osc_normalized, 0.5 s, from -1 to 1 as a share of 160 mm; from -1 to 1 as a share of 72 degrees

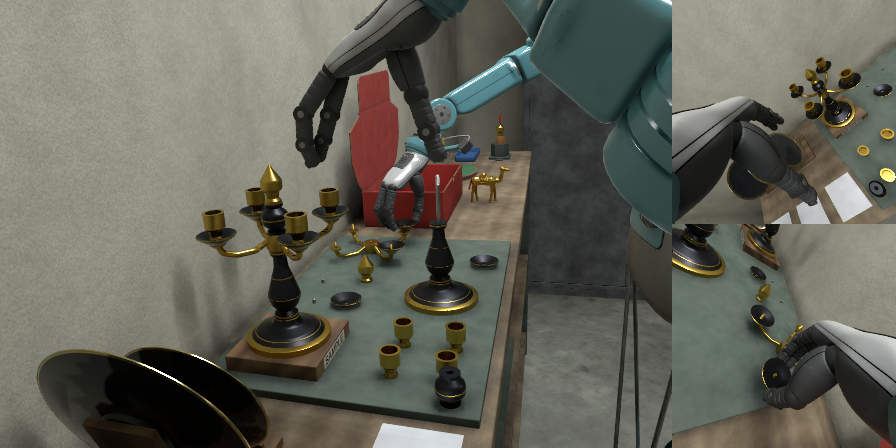R 529 -264 61, 0 0 -100, 65 76 1, 44, tips 14 15 124, 21 75 125, 4 74 125. L 418 298 312, 0 0 -100, -100 0 0, 96, tips 15 12 123, 21 -106 124, 4 -106 125. Camera 268 810 408, 34 -89 -30, -94 -33 -8

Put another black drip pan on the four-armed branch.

[0.002, -0.001, -0.035, 0.000, 0.000, 0.000, 0.38, 0.002, -0.012, 0.002, 0.002, 0.008, -0.001, 0.000, 0.000, 0.000, 0.000, 0.000, 0.000, 0.000, 0.000, 0.000, -1.00, 0.000, 0.000, 0.000, 0.000, 0.000, 0.000, 0.000, 0.000, 0.000]
